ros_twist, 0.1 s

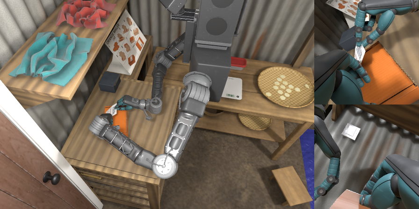R 460 188 164, 83 18 -54, 55 -7 83, 0, tips 15 41 124, 18 52 125, 6 45 63, -10 43 55. L 467 303 135, 1 0 -100, -28 96 -1, 41, tips 15 -19 124, 21 -75 125, 4 -75 125, -13 -76 121. Base. Camera 72 895 1216, 13 -59 -80, -98 -19 -2

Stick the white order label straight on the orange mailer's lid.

right_twist: {linear: {x: 0.000, y: 0.000, z: 0.000}, angular: {x: 0.00, y: 0.00, z: 0.00}}
right_gripper: {position: 0.000}
right_thumb: {thumb_x: 0.000, thumb_y: 0.000, thumb_z: 0.000}
right_index: {index_x: 0.000, index_y: 0.000, index_z: 0.000}
right_middle: {middle_x: 0.000, middle_y: 0.000, middle_z: 0.000}
right_ring: {ring_x: 0.000, ring_y: 0.000, ring_z: 0.000}
left_twist: {linear: {x: 0.000, y: 0.000, z: 0.000}, angular: {x: 0.00, y: 0.00, z: 0.00}}
left_gripper: {position: 0.041}
left_thumb: {thumb_x: 0.000, thumb_y: 0.000, thumb_z: 0.000}
left_index: {index_x: 0.000, index_y: 0.000, index_z: 0.000}
left_middle: {middle_x: 0.000, middle_y: 0.000, middle_z: 0.000}
left_ring: {ring_x: 0.000, ring_y: 0.000, ring_z: 0.000}
cmd_vel: {linear: {x: 0.000, y: 0.000}, angular: {z: 0.00}}
